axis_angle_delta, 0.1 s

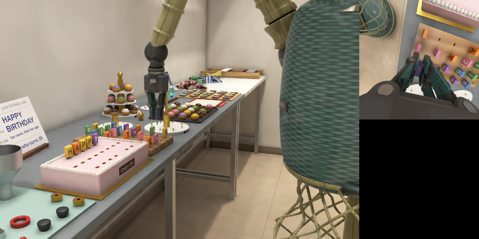R 554 -393 143, 1 0 -100, 90 -43 1, 11. Base. Camera 542 972 447, -5 -97 -23, -100 6 0

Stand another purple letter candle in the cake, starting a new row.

position: 3.2 3.3 1.9; rotation: -0.25 0.54 0.80 0.5; gripper: 0.0
base: 0.0 0.0 0.0
